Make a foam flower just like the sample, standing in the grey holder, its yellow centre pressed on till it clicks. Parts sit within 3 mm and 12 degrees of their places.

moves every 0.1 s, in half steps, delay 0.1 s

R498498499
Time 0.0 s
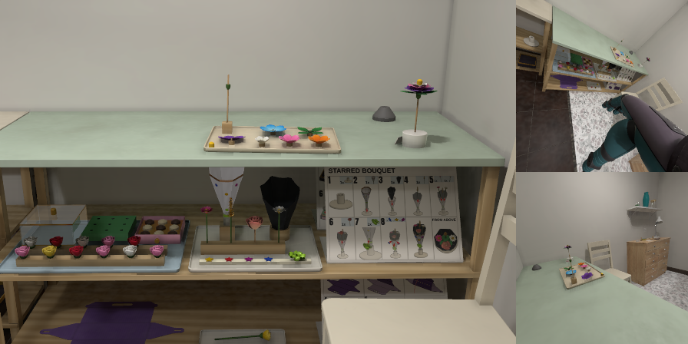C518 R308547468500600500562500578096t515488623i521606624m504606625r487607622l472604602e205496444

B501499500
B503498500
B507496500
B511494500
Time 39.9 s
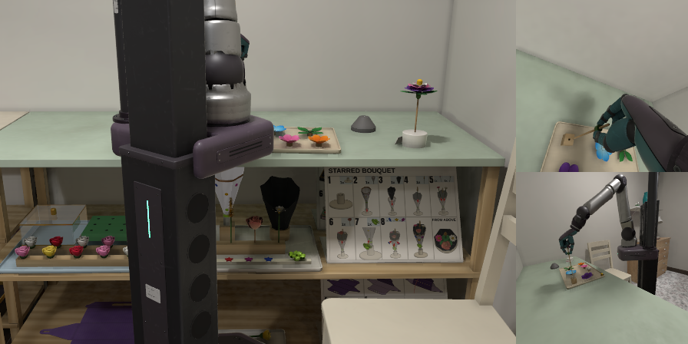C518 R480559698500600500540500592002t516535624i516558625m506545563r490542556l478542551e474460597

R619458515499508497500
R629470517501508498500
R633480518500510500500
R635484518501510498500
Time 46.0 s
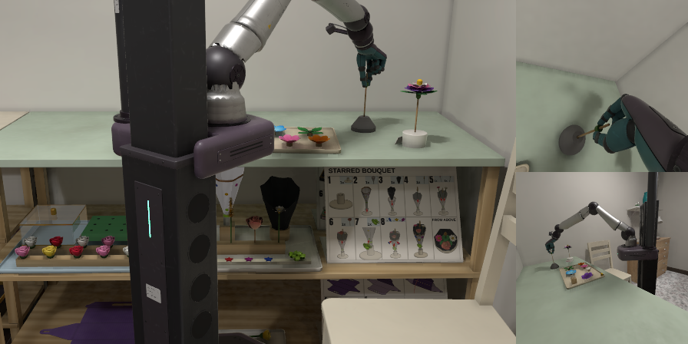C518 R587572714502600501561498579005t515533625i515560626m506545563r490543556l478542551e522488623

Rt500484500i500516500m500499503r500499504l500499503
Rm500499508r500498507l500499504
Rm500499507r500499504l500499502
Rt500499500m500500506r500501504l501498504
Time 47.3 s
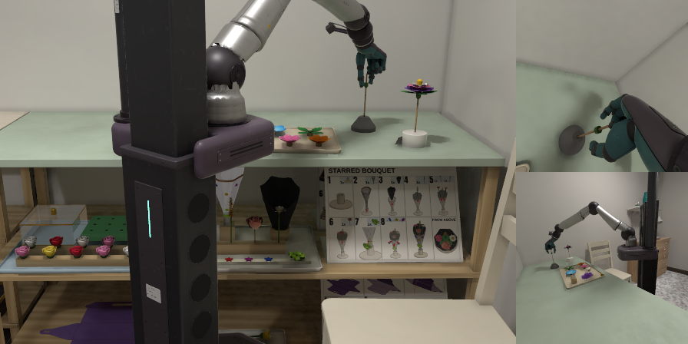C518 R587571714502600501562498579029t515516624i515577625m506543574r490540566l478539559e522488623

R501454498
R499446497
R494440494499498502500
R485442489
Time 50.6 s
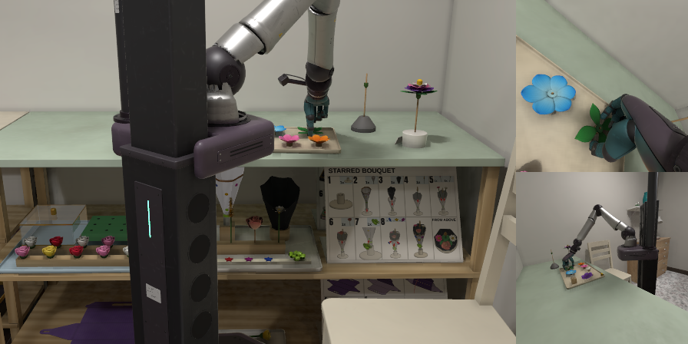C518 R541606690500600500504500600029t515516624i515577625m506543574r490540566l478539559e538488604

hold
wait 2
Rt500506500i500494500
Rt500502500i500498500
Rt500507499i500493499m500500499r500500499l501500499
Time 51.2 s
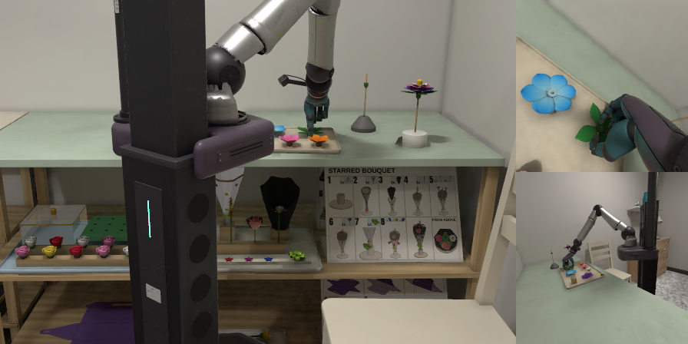C518 R541606690500600500505500600025t515519624i515575626m506543574r490540566l478539559e538488604

Rt500504500i500495500m500501500r501500500l501500500
Rr501500500
Rt500502500i500496500m500500501r500500501
Rt500503500
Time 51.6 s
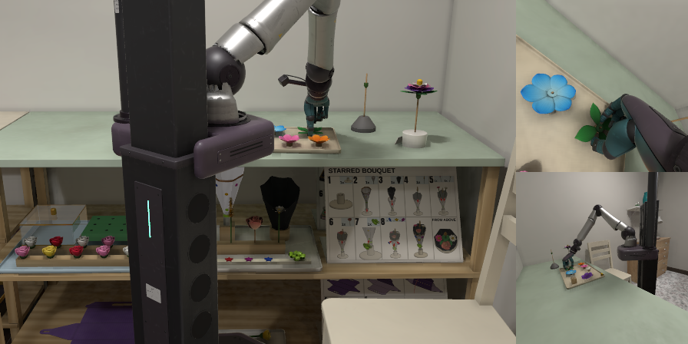C518 R541606690500600500505500600019t515523624i515570625m506544574r491540566l479539559e538488604

Rt500502500r499500500
Rt500506499i500493499m500500498r500500498l500500499
Rt500510498i501489498m500500497r500500497l500500497
Rt500511497i501489497m500500497r500500497
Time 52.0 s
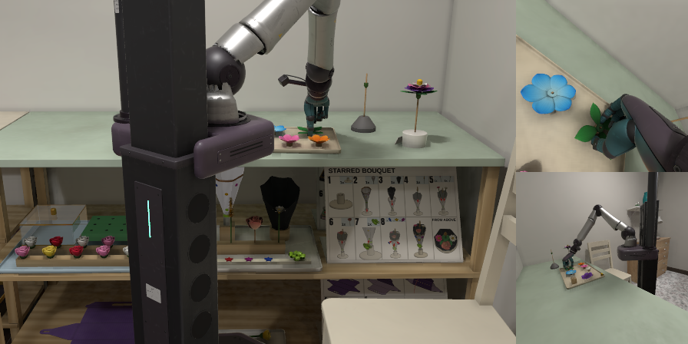C518 R541606690500600500505500600015t515525624i515567625m506543574r490540566l479539559e538488604

Rt501510498i501491498m500500497r500500497l501500497
Rt501507499i501493498m500500497r500500497l501501498
Rt501505499i501494499m500500497r500500497l501501498
Rt501504499i501495499m500500497r500500497l500500498
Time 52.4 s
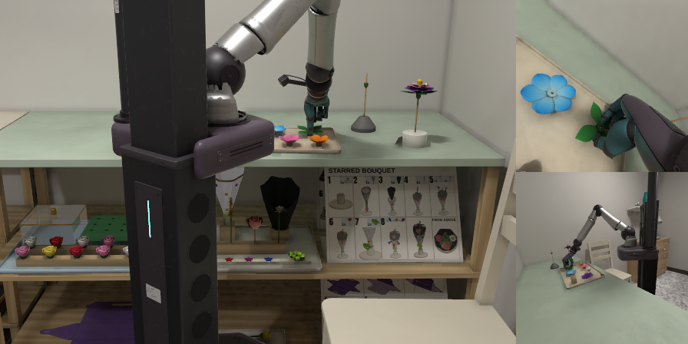C518 R541606690500600500505500600008t515530623i516563624m507543570r490540562l479540555e538488604

Rt500502500i500496500m500500497l500500498
Rt500501500i500497500r500501498l500501498
R499494497t500501500i500498500m500501500r500502500l500501500
R499486497m500500502r500501502l500500502
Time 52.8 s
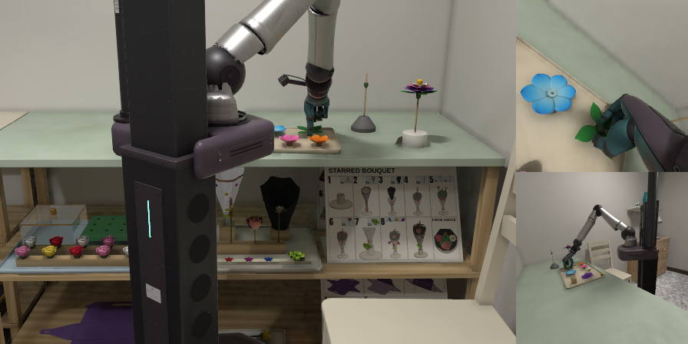C518 R541606690500600500505500600010t515529624i515563625m507543566r490541559l479541553e538488604

R499478497t500501500m500500503l500499503
R501472498t500500501i500501499m500500503r500499503l500499503
R502460501500502500500m500500503
R508442502500506500500i500502500r500500502l500500502
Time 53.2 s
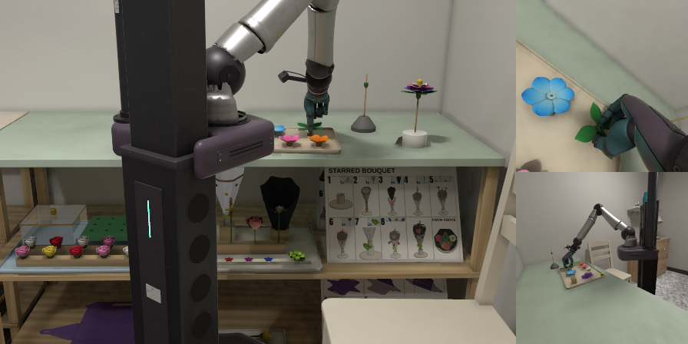C518 R541602689500600500505500600011t515528625i516564625m507544569r490541562l478540556e537486602

R519418506500512500500t500500499m499500502
R530398510500518500500r500500501
R546384515500524500500r500500501
R557380518500530500500m500500501
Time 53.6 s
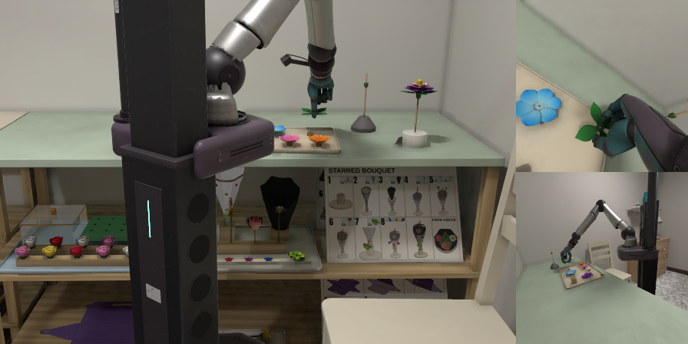C518 R545589691500600500512500599011t515528624i516566625m506544572r490541563l478540558e531480599

R569382522500534500500
R578388525500536500500i500499500
R587398530500536500500t500501500i500498500
R599410532500536500500t500502500m500500499r500500499e485500527
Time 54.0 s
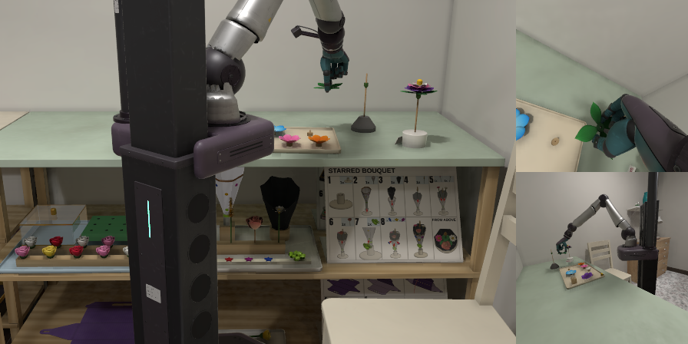C518 R556570695500600500530500595012t515528624i516566625m506543572r490541564l478540558e522472598

R608428535500536500500t500501500l501500499e503516537
R618446538500536500500i500500499e516530547
R621468541501534498500e528546557
R621486541501530498500
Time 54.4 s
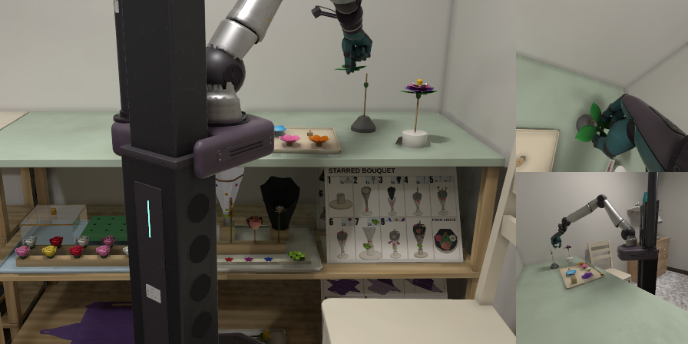C518 R574559701499600500549501587011t515528624i516565625m506543571r490541563l479540557e521474603

R610502536501524498500l500500501
R596510529501518498500t500505499i500495499m500500499l500499500
R572512523t500507499i500493499m500500497r499500497l500500498
R551508517501506498500
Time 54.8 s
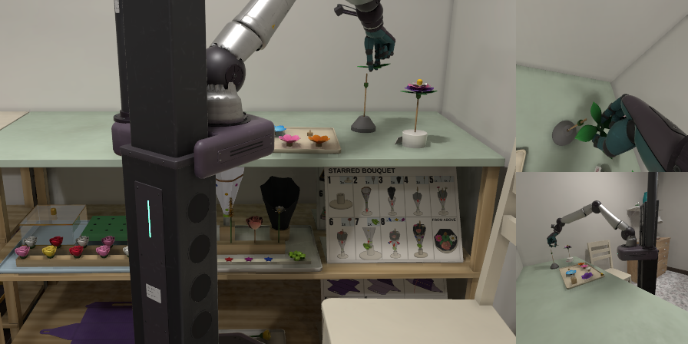C518 R592559707499600500561501580010t515529624i516564624m506543571r490541563l479539557e527484613

R533504509t501505499i501496499m500500497l501501498
Rt500502499i500498499m500500497r500501497l500501498
Rt500501500i500499500m500501498r500501498
Rt500500499i500500501m500501500r500501500
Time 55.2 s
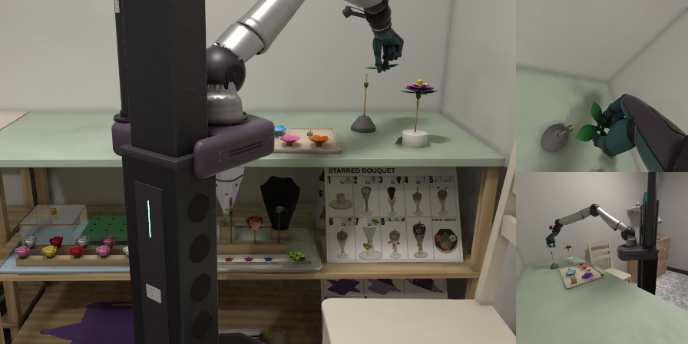C518 R598560709500600500562500579008t515530624i516563624m506544567r490541559l479541554e531489616

Rt500499500i500501500m500500502r500500502l501499501
Rm500500503r500499503l501499502
R496498499m500499503r500499503l501499503
R487498502m500500503
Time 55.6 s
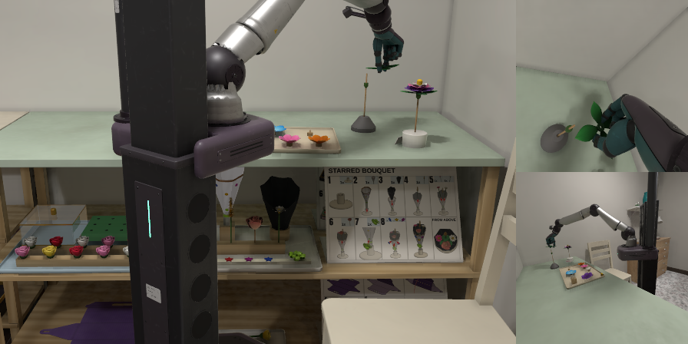C518 R598560709500600500562500579010t515529624i516565625m506544569r490541561l479540555e531489616

R475500507t500503500i500498500
R459502510i500496500m500500499r500500499l500500499
R450504511t500504500m500500497r500501498l500501498
R450506513t500502500i500498500
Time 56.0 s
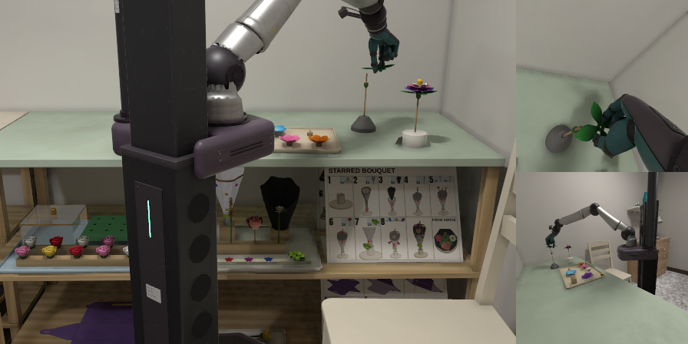C518 R594560710500600500562500579009t515530624i515564625m506543570r490541562l479539556e529488617

R456508511t500501500i500499500
R470512507i500500499m500500501
R480512502t500500499i500501500m500500502r500499501l500499501
R492510499t500499500r500499502
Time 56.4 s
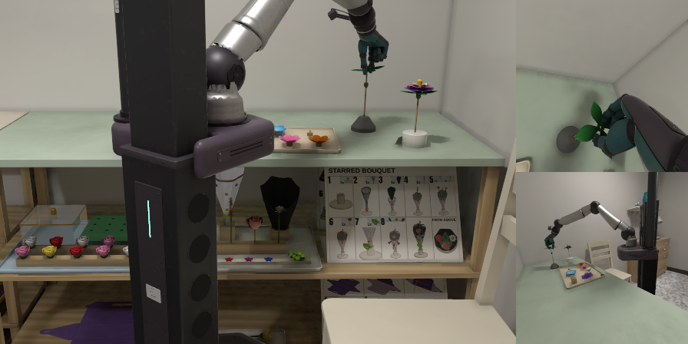C518 R587562712500600500562500579009t515529624i515564625m507543568r490542561l479540555e525486618

R496508499m500500502l501499502
Rm500500502r500500502
Rl501500502
Rm500500502
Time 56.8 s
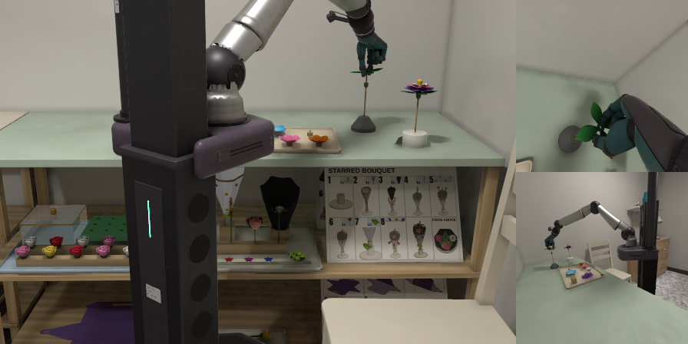C518 R586564713500600500562500579011t515529624i515565625m507543571r490541563l479539557e525486618

Rr500500501l500500501
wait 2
R499502497t500499500
R499506497
R499510497
R501514498i500501500
